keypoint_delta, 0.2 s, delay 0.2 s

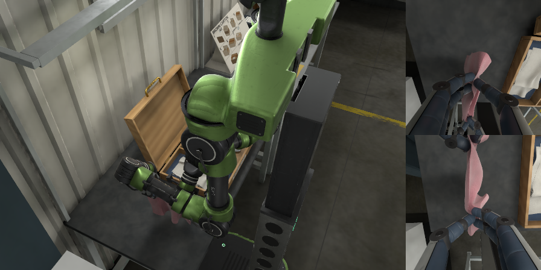R -78 1193 762, -15 99 1, 41 5 91, 0, tips 0 -5 145, 12 5 147, -12 6 147. L -194 1193 820, 15 99 -1, 44 -5 90, 0, tips 0 9 147, 12 -6 148, -12 -7 148. Base. Camera 1357, 0 73 69, 100 0 0

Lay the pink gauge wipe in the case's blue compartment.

R499500497500501500500501500t500521488i500482491m500481491 L498500497503500504499501496t500474485i500519490m500520489 B500481500
